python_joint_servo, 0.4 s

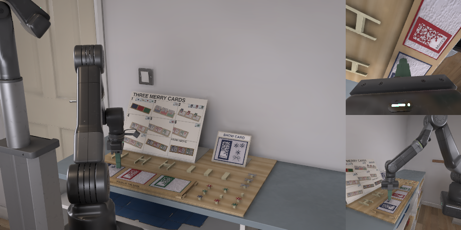R joints -33 48 85 0 47 94, 527 229 36, 0 0 -100, -87 -49 1, 0. Torso joints 486. Base. Camera -761 -711 756, 85 44 -30, 46 -89 -2
arm.servo_j([-0.581, 0.836, 1.482, 0.000, 0.827, 1.637])
arm.gripper.move(0.000)
torso.move(0.486)
base.move(0.000, 0.000, 0.000)

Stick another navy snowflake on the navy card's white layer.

arm.servo_j([-0.557, 0.796, 1.509, -0.001, 0.843, 1.537])
arm.gripper.move(0.034)
